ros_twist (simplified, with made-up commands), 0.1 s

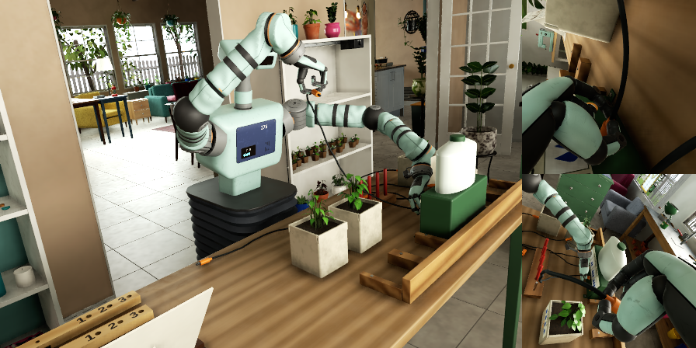R 493 -110 440, -14 13 -98, 53 84 4, 0, tips 14 28 91, 16 43 92, 6 38 53. L 651 188 40, 44 1 -90, -5 100 -1, 0, tips 17 -32 89, 18 -46 92, 5 -38 53. Base. Camera 1219 -928 564, -73 62 -29, 66 74 -9

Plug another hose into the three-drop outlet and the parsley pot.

right_twist: {linear: {x: 0.004, y: 0.001, z: -0.001}, angular: {x: 0.00, y: 0.00, z: 0.00}}
right_gripper: {position: 0.000}
right_thumb: {thumb_x: 0.000, thumb_y: 0.000, thumb_z: 0.000}
right_index: {index_x: 0.000, index_y: 0.000, index_z: 0.000}
right_middle: {middle_x: 0.000, middle_y: 0.000, middle_z: 0.000}
left_twist: {linear: {x: 0.009, y: 0.006, z: 0.004}, angular: {x: 0.00, y: 0.00, z: 0.00}}
left_gripper: {position: 0.000}
left_thumb: {thumb_x: 0.000, thumb_y: 0.000, thumb_z: 0.000}
left_index: {index_x: 0.000, index_y: 0.000, index_z: 0.000}
left_middle: {middle_x: 0.000, middle_y: 0.000, middle_z: 0.000}
cmd_vel: {linear: {x: 0.003, y: 0.000}, angular: {z: 0.00}}
